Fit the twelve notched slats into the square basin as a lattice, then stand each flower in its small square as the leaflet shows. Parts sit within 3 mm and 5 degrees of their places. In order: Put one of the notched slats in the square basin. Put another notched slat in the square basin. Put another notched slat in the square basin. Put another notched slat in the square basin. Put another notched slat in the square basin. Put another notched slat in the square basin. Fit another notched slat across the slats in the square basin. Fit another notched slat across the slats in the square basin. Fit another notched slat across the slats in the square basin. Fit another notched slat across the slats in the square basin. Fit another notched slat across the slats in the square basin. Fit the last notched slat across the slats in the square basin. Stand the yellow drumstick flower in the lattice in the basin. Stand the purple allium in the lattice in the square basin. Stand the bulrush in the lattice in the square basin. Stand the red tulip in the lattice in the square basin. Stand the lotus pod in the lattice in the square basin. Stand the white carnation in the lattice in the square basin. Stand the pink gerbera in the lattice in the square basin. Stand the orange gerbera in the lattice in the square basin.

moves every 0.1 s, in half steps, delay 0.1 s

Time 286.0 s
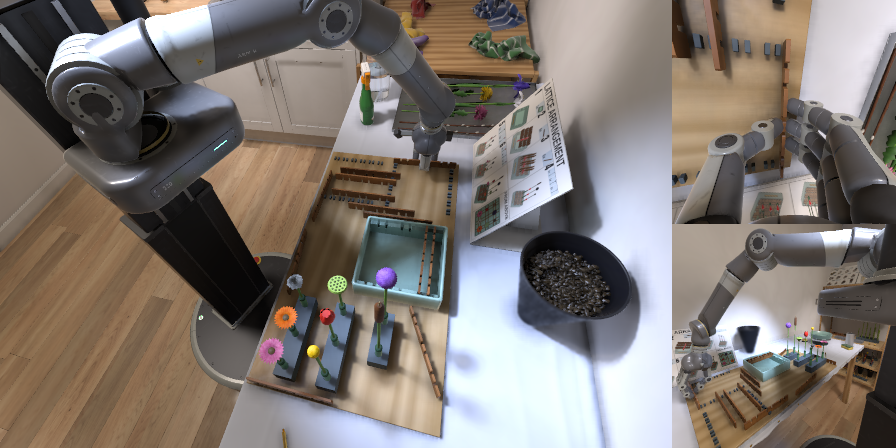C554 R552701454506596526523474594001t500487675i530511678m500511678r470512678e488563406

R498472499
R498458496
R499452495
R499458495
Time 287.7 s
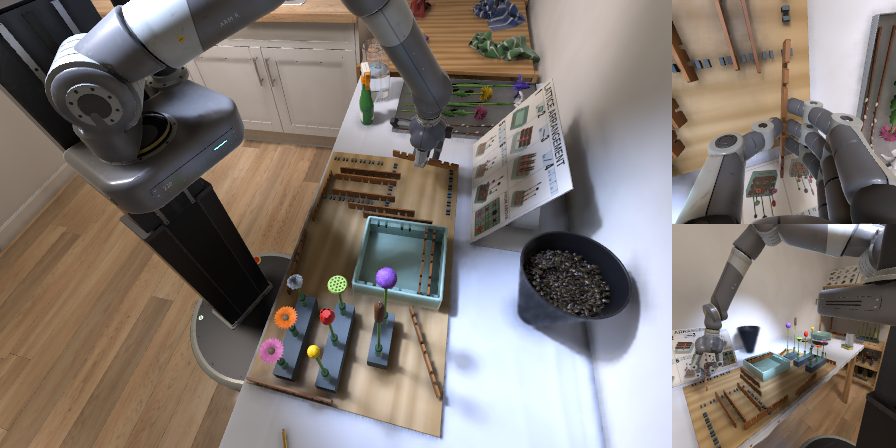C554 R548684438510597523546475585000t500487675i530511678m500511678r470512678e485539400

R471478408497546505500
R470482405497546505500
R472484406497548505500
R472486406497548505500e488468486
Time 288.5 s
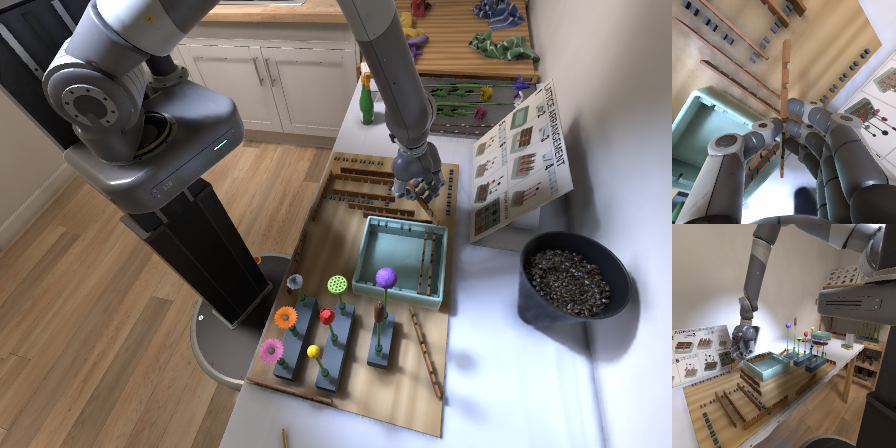C554 R535677396516598509593482533000t500487675i530511678m500511678r470512678e479521388

R473500405497546505500e498492485
R473504405497546505500
R473508409497546505500
R476518423496540502500
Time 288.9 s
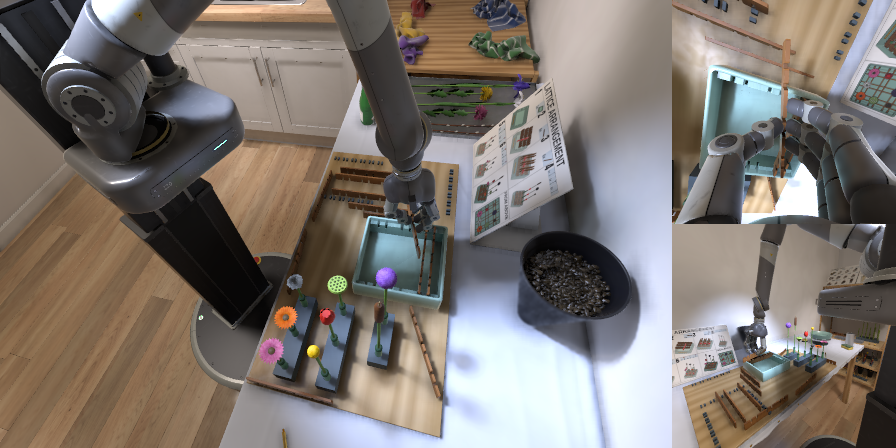C554 R529677375514599502599486498000t500487675i530511678m500511678r470512678e479519383

R480528439496532502500
R488528465499518502500
R498524487
R499514497
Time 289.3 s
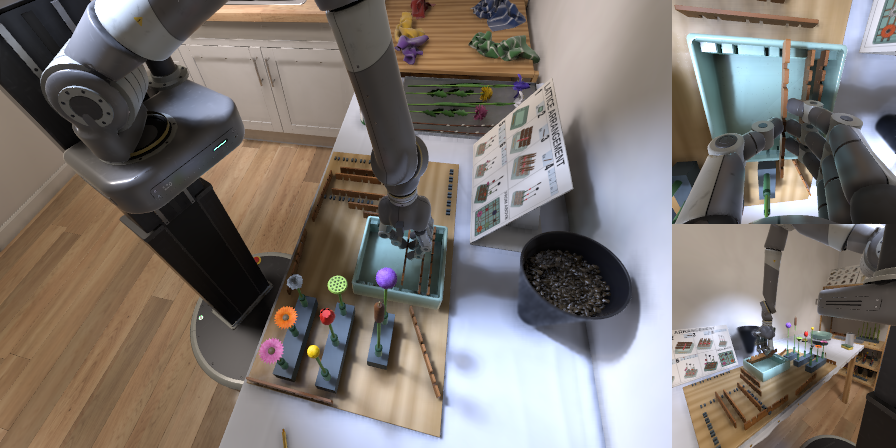C554 R525682361512599498596487474000t500487675i530511678m500511678r470512678e481522379

R500506500
hold
hold
hold
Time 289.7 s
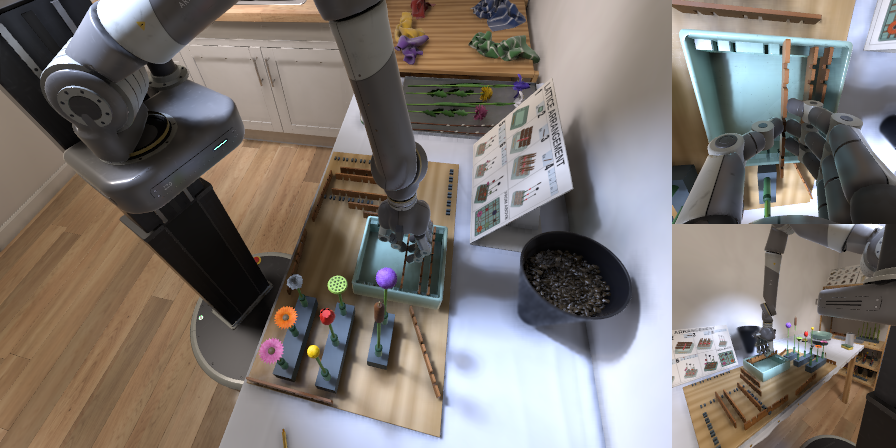C554 R525684361512599497596487474000t500487675i530511678m500511678r470512678e482524378

R499504502t500508497
R498510503
R497514501
R500516500
R500518500
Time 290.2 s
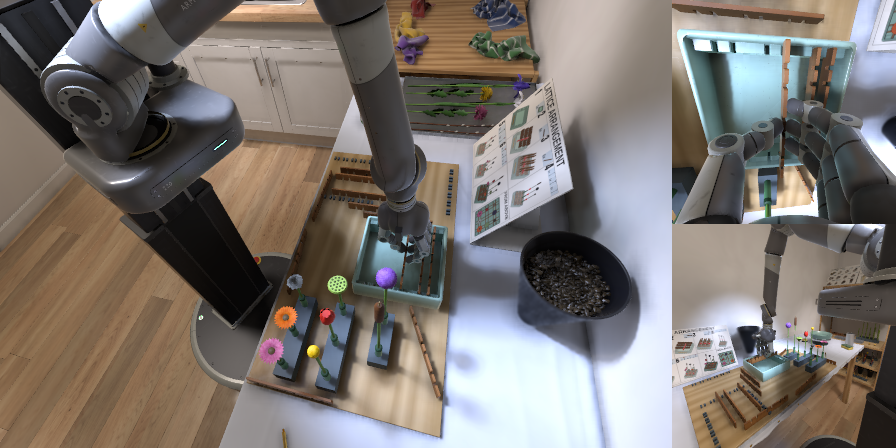C554 R524686361512599497596487474000t500487675i530511678m500511678r470512678e483525377

R500520500
R498518499
R500514500
R500508500
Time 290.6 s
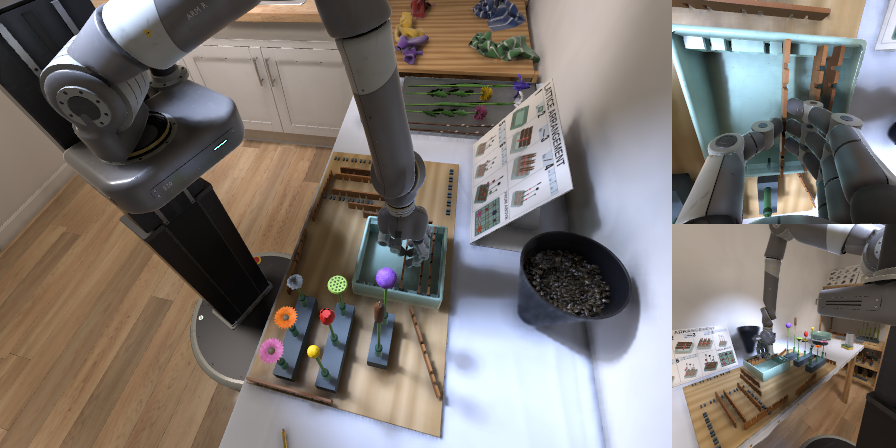C554 R524690361512599497596488474000t500487675i530511678m500511678r470512678e485529375

R500504500
R500502500
hold
hold
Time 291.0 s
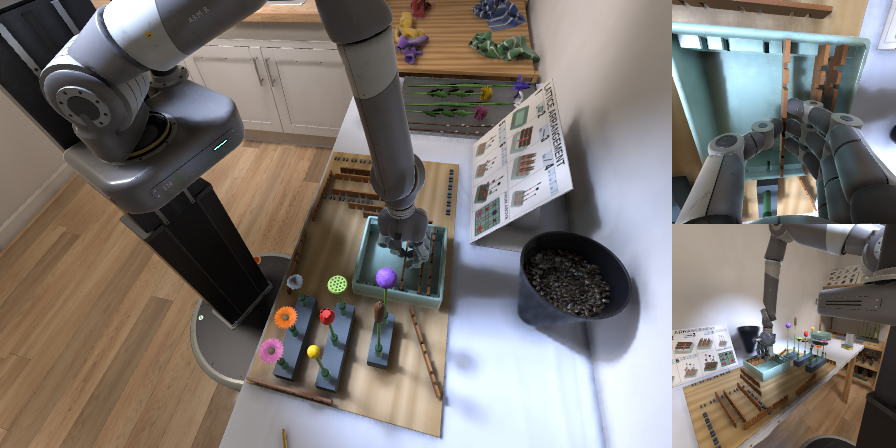C554 R525692361512599497596487474000t500487675i530511678m500511678r470512678e485530375

hold
Rt500504498i500498499m500497499r500498499
Rt500501500i500499500m500499500r500499500
Rt500498500i500502500m500502500r500502500
Rt500497500i500503500m500503500r500503500
Rt500496500i500504500m500504500r500504500
hold
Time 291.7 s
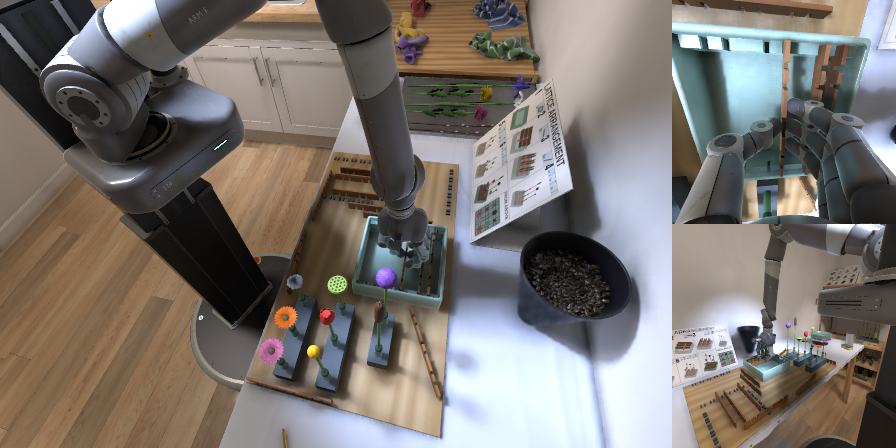C554 R525692361512599497596487474004t500485676i530512678m500513678r470513678e485530375

Ri500503500
Rm500502500
R500492500t500499500m500501500
R500476500
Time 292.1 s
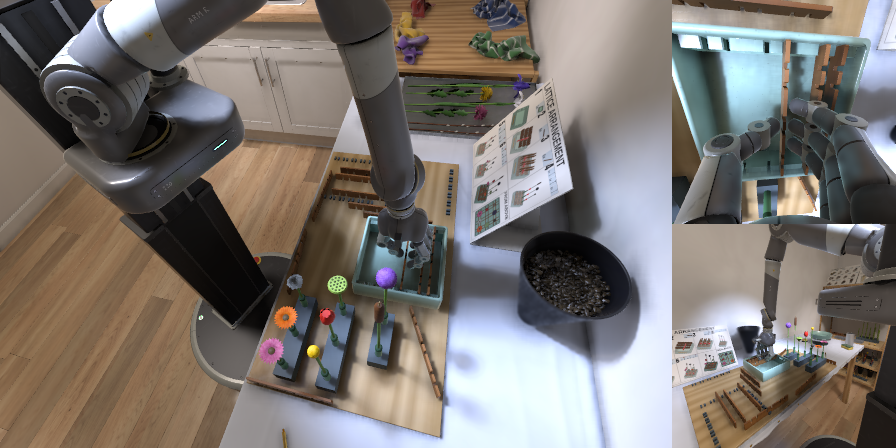C554 R525692361512599497596487474010t500482676i530516678m500516678r470516678e485530375

R493462500500508500500
R483452501497520501500
R467460504497536501500
R454482507496554502500
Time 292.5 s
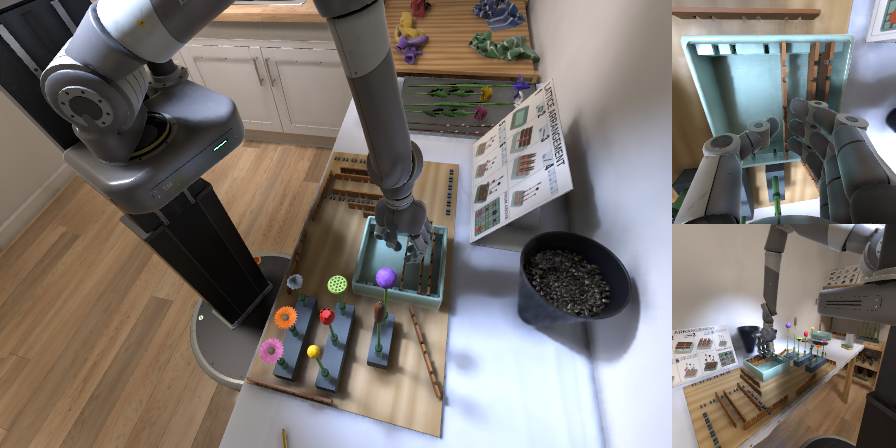C554 R522683361512599495592487464011t500482676i530516678m500516678r470516678e482523379

R448498506496564502500
R446502508495566501500e486510590
R446502505495568501500
R445502507495566501500
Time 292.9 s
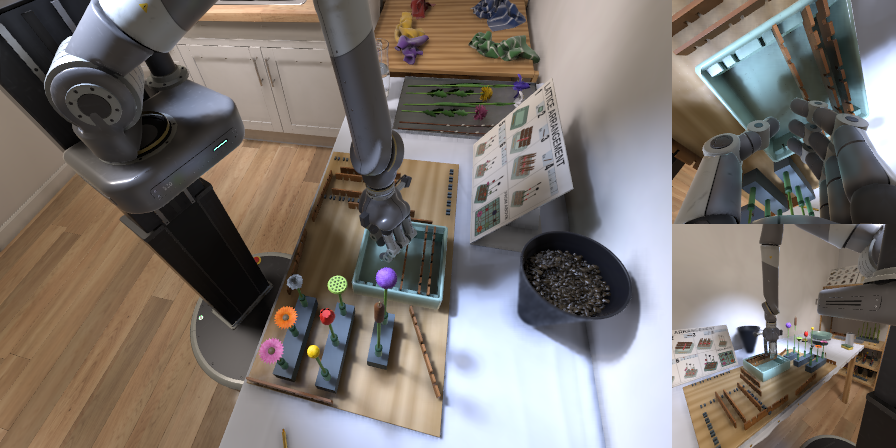C554 R510682363507599488565486425011t500482676i530516678m500516678r470516678e478522394

R446502505493566503500
R446502505493566503500
R446502508495566501500
R444502504496566502500
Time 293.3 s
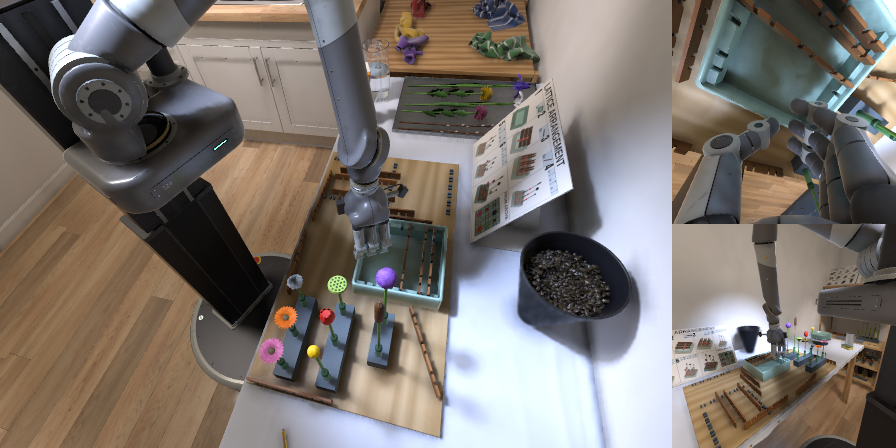C554 R498682364498598483520484403011t500482676i530516678m500516678r470516678e474527414

R445502502496566502500
R446502505495566501500
R448502506495566501500e483528544
R444502504496566502500e487526534
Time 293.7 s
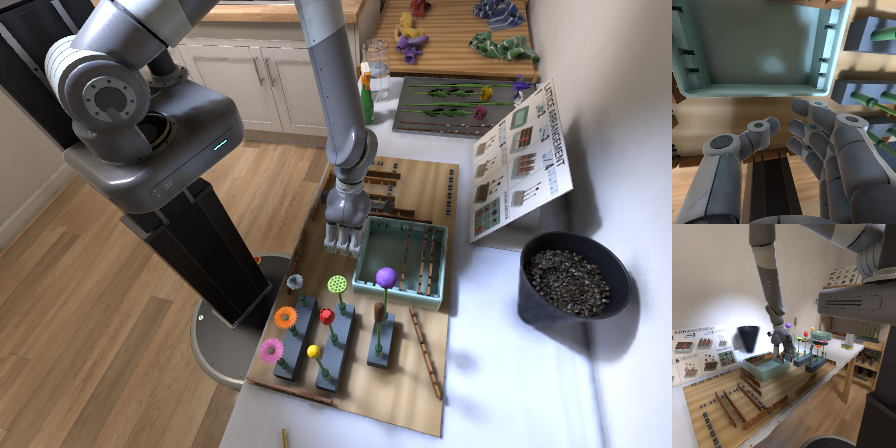C554 R486682365488598483470480407011t500482676i530516678m500516678r470516678e470532425

R445502502496566502500
R447502503496566502500
R446502505496566502500
R444500504496566502500
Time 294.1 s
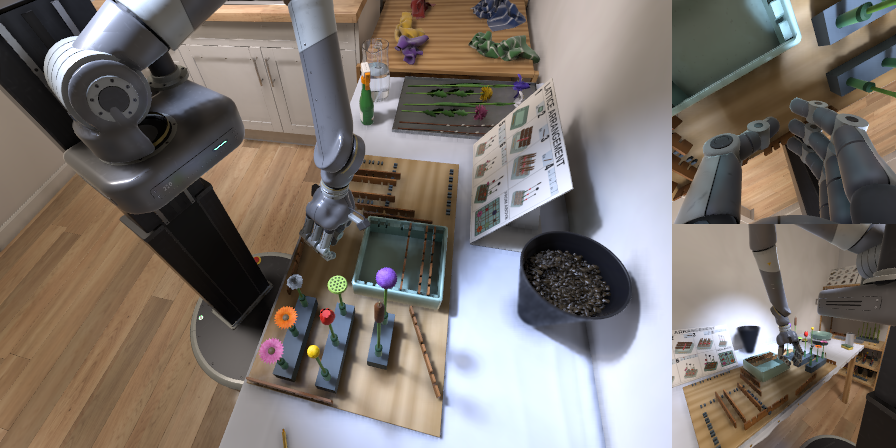C554 R474683366480597489428477434011t500482676i530516678m500516678r470516678e468537430

R445500502495566501500
R445502502495566501500
R447504503496566502500e511514493
R450508502496566502500e515518490
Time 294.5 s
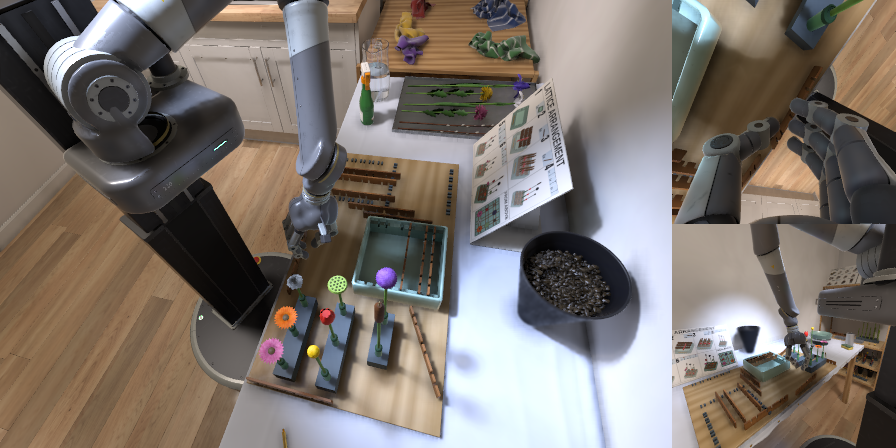C554 R461683367475597497405475480011t500482676i530516678m500516678r470516678e468539431

R455522501497556501500e521530489
R467542501499536502500
R480548502499520502500
R493538500500508500500
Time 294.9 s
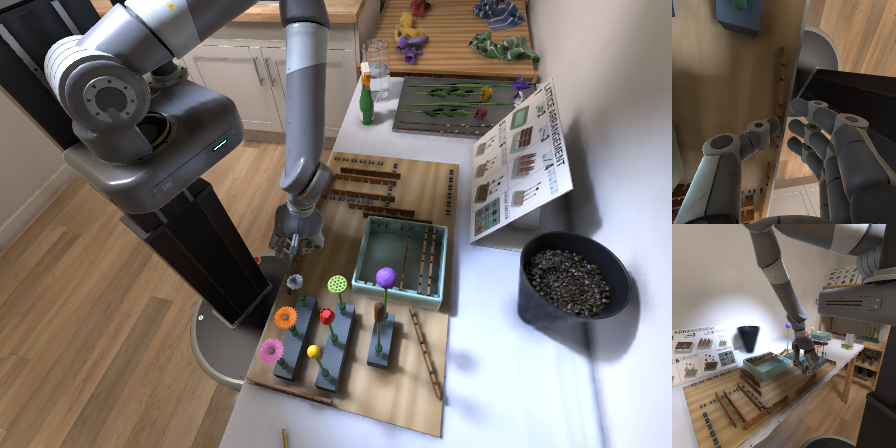C554 R453690368474596504405474516011t500482676i530516678m500516678r470516678e473546429

R496524500
R498512499
hold
hold
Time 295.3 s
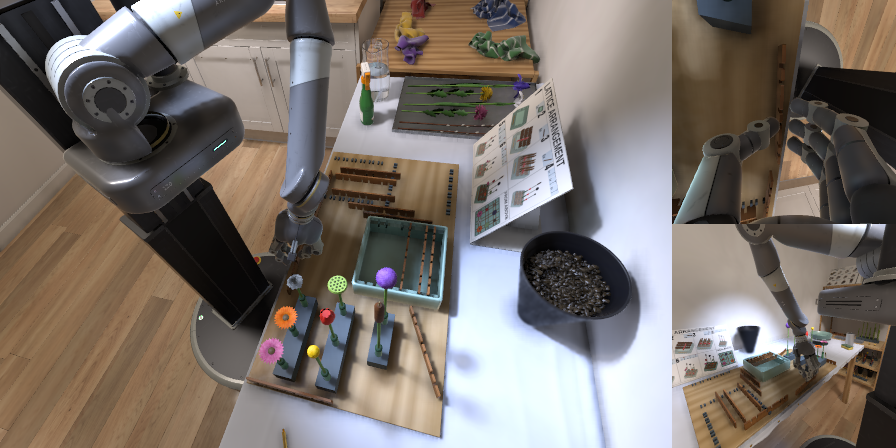C554 R452695368474597505405474517011t500482676i530516678m500516678r470516678e475552428

hold
R500510500
R500520500
R500524500
R500522500
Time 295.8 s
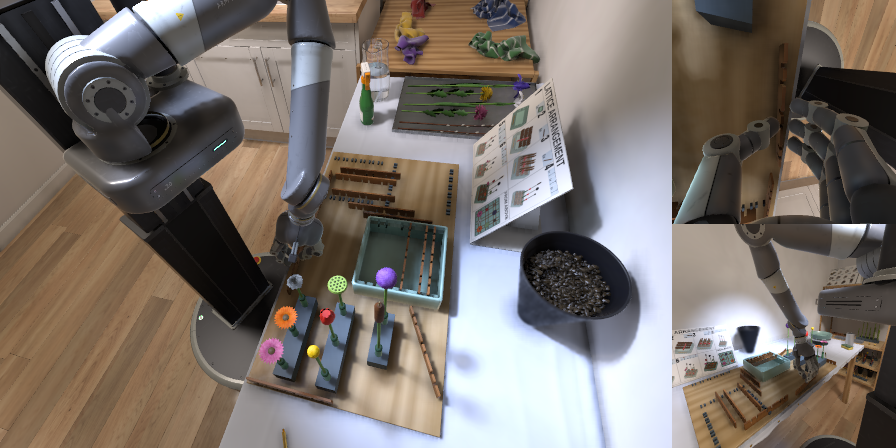C554 R452697368474597505405474517011t500482676i530516678m500516678r470516678e475554428

R503518499
R503514499
R501508498
hold
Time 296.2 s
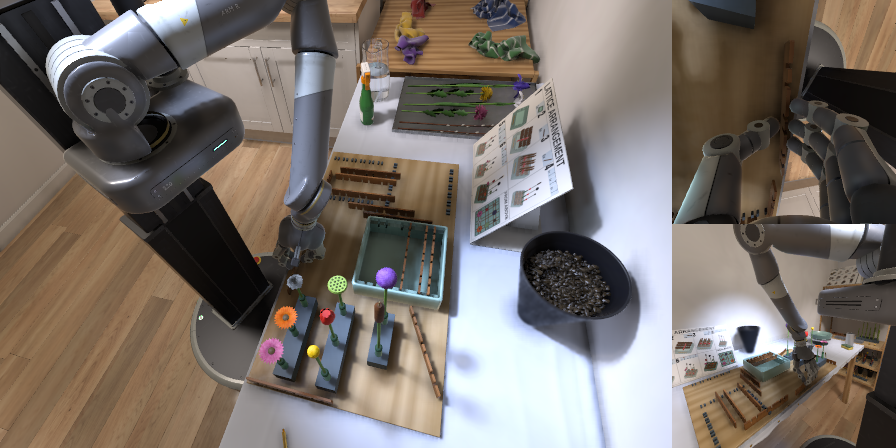C554 R452701368474597505405474517011t500482676i530516678m500516678r470516678e476558427

R500500500
hold
Rt500504500i500496500m500496500r500496500
Rt500505500i500495500m500495500
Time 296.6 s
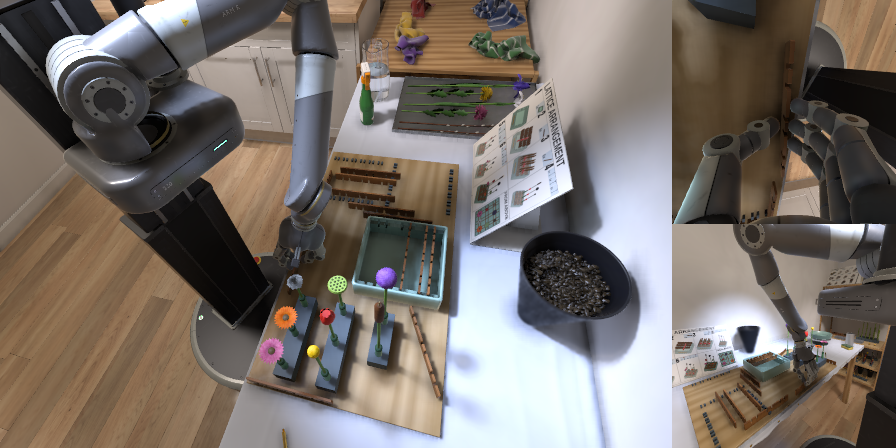C554 R452701368474597505405474517011t500482676i530516678m500516678r470516678e476558427

Rt500505500m500495500r500496500
Rt500505500i500495500m500495500r500495500
Rt500501500i500495500m500494500r500495500
Ri500499500m500499500r500495500
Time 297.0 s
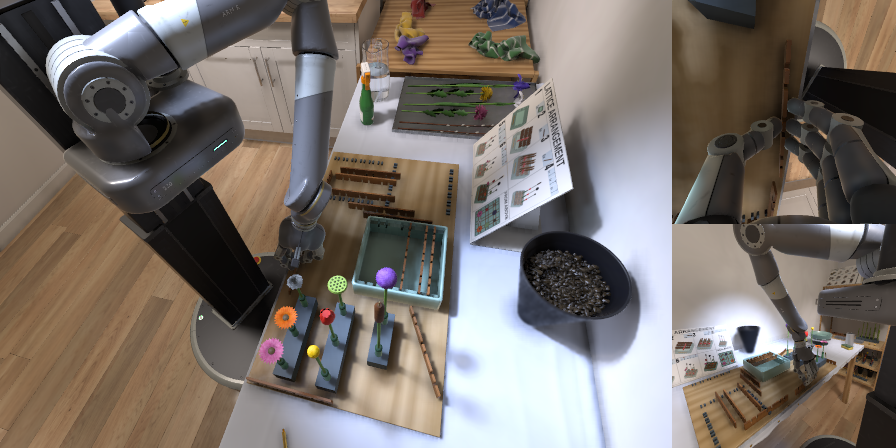C554 R452701368474597505405474517002t500486676i530512678m500511679r470512678e476558427

Rt500504498i500499499m500498499r500500499
Rt500509496i500498498m500497498r500499498
R500498500t500512495i500496498m500495498r500498498
R500488500r500496498
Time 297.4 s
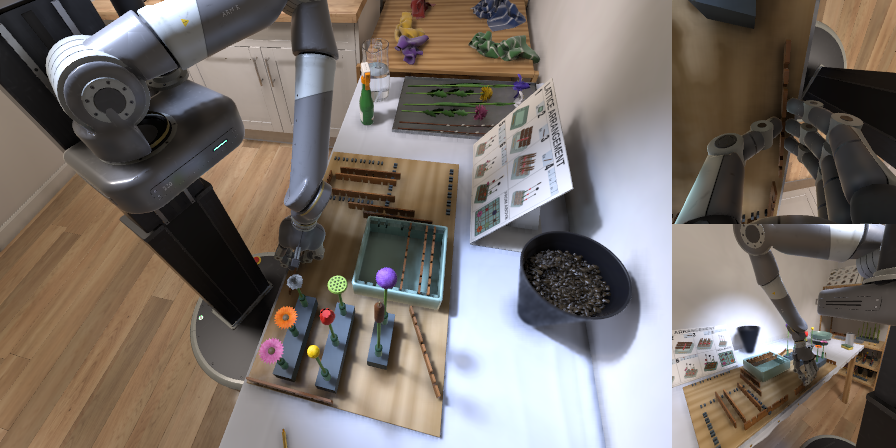C554 R452701368474597505405474517001t500486676i530511678m500511678r470511678e476558427

R500474500
R503460499t500509496m500495497e490464505
R505452499e487456506
R504458498
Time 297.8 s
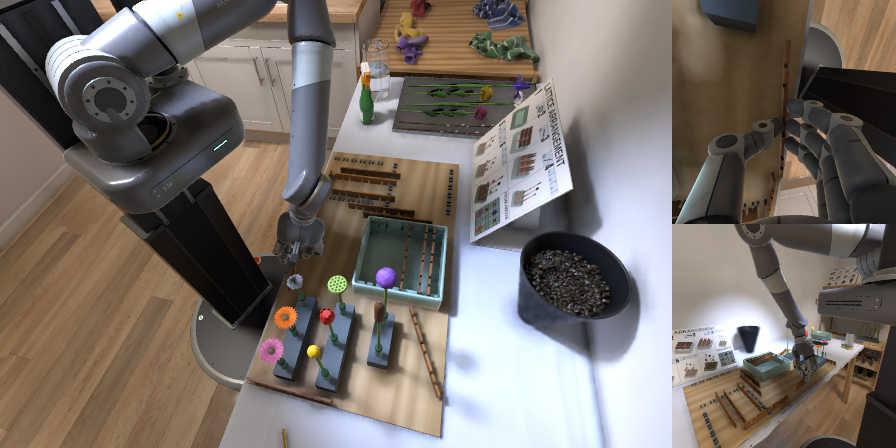C554 R453694368475597504405474517000t500487676i530511678m500511678r470511678e475553428

R503472499
R503484499
hold
hold
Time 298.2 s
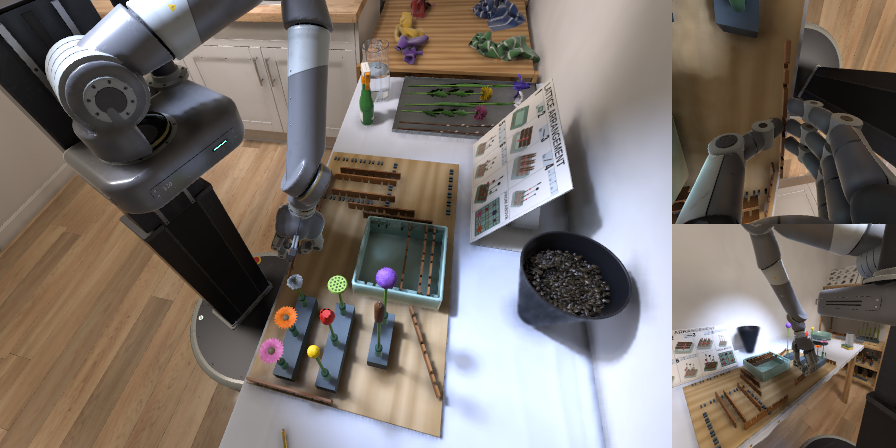C554 R454689367475597504405474517000t500487675i530511678m500511678r470511678e473547428

R500500500
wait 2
R507494500500490500500
R516488500501478498500
R528480500501464498500
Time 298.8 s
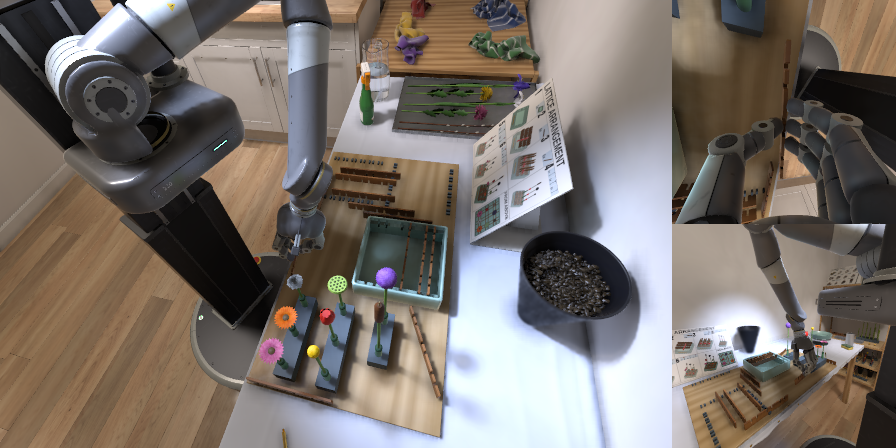C554 R455688368474597503404474512000t500487675i530511678m500511678r470511678e473546428

R536474498500450500500
R543470498502440501500
R548470498503436499500e473470519
R549470497501434498500
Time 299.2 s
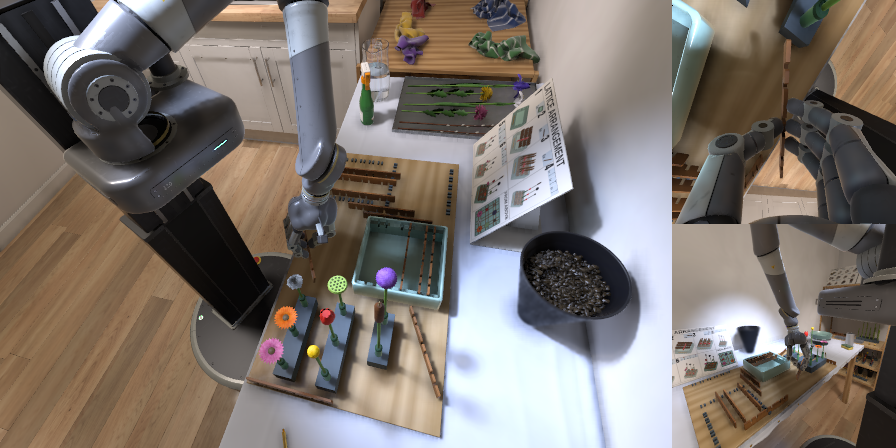C554 R463682367475597495407475473000t500487675i530511678m500511678r470511678e468539431

R548474498501434498500
R548476498501434498500
R548480498500434500500
R546482497500434500500
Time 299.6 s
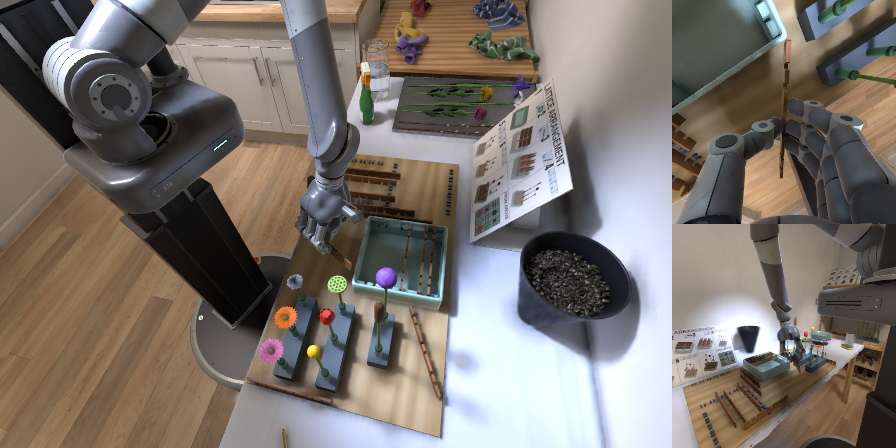C554 R474676366482597484432476430000t500487675i530511678m500511678r470511678e463532433

R548484498503434499500
R547486496503434499500
R547490496501434498500
R546492497501434498500e509466461
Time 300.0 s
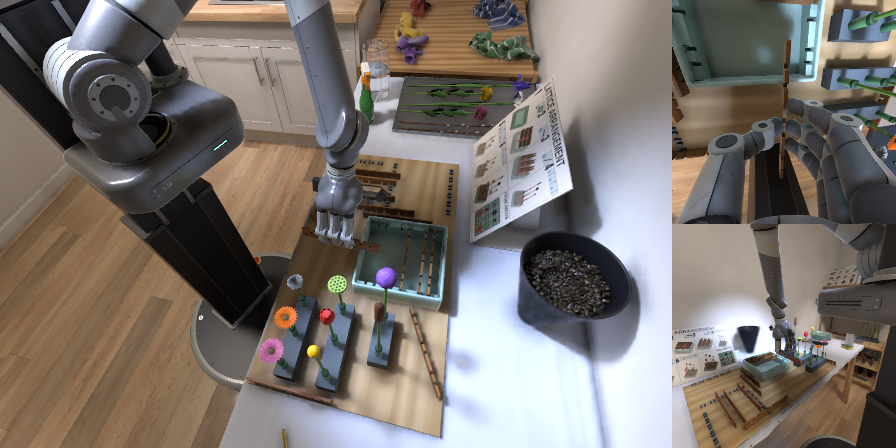C554 R485673365492597479476477406000t500487675i530511678m500511678r470511678e462525429

R546492497501434498500e515464448
R547496496503434499500e522460429
R547498496503434499500e527462411
R543502495503438499500e527466400
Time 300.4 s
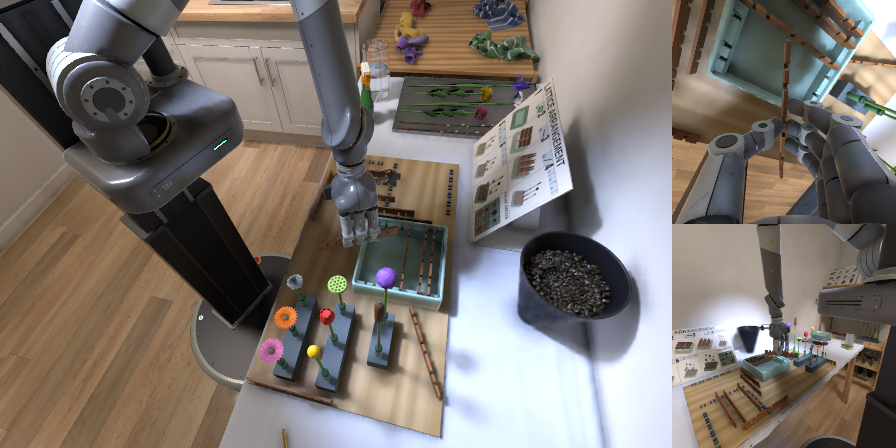C554 R496672365503598479526479406000t500487675i530511678m500511678r470511678e466518418

R542504497504442498500e529472394
R543508495504444498500
R540510496503444499500
R543512495503442499500
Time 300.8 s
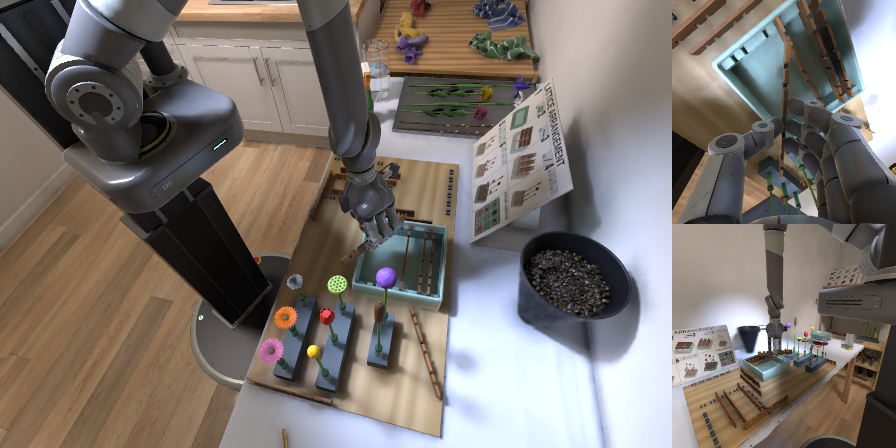C554 R505674364512598484565480427000t500487675i530511678m500511678r470511678e472512396

R547512496504438498500
R543518495504438498500
R538526495503446499500
R527532498503460499500
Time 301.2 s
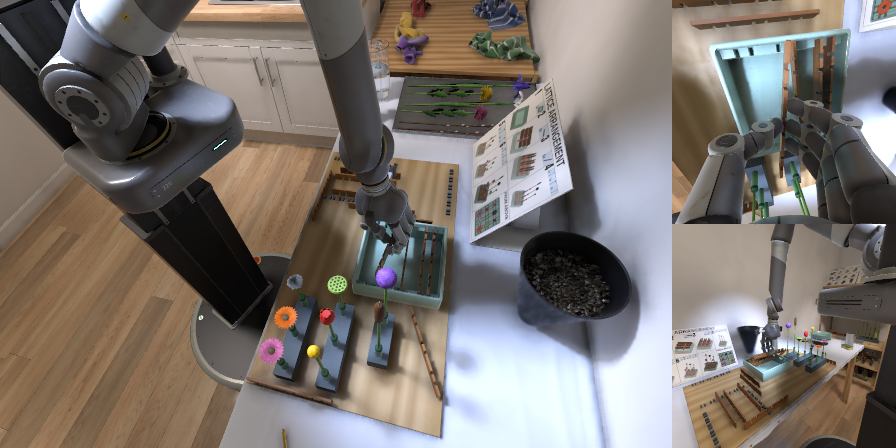C554 R515678363519598492591480463000t500487675i530511678m500511678r470511678e476514374

R513532501503480499500
R503526499
R498514499
R497506501
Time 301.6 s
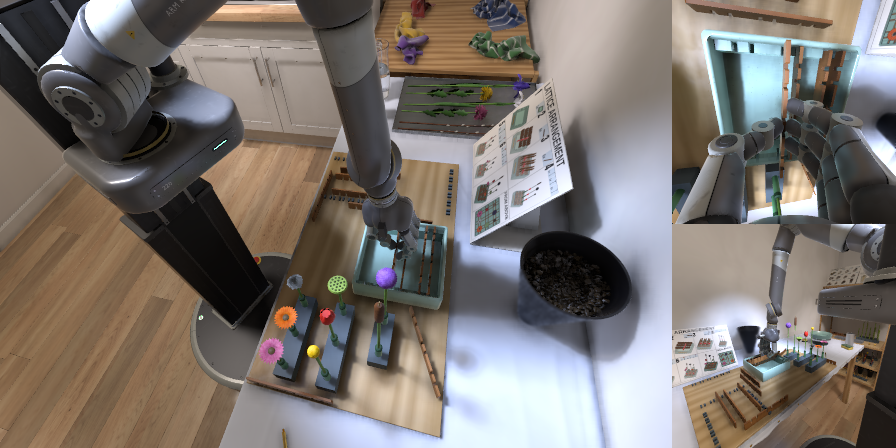C554 R518684363519598496595480476000t500487675i530511678m500511678r470511678e480520366

hold
hold
R500506500500502500500
R500514500
